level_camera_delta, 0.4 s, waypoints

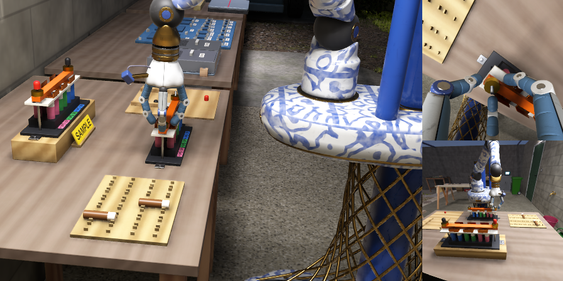R -87 455 1181, -2 100 1, -2 -1 100, 39, tips 0 -27 147, 24 14 146, -24 14 146. Base. Camera 557, 2 39 92, 100 -5 0

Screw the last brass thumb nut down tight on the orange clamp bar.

R501502499500503500486t500508500i495497500m506496500 B500500500
